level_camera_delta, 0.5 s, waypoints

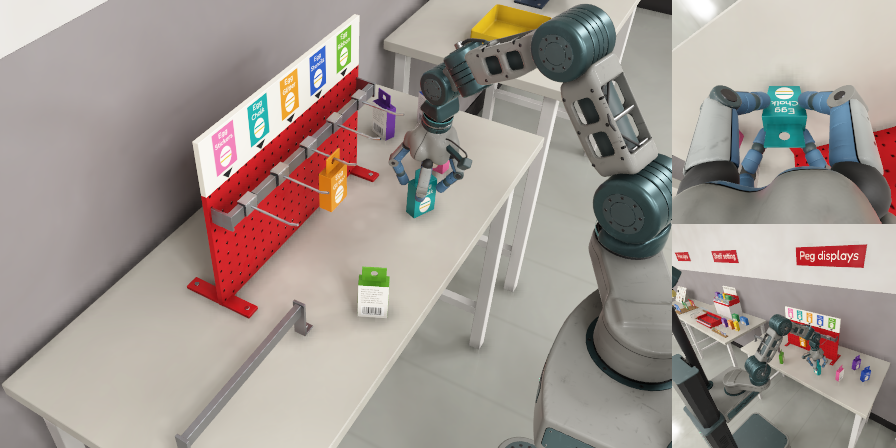R 178 993 1224, -8 99 11, -98 -10 20, 57, tips 0 -38 158, 38 0 158, 0 38 157, -38 0 157. Base. Camera 1073, 0 67 74, 100 0 0

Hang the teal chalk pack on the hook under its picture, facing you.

R500499500500500500483t500508500i490500500m500492500r506500500
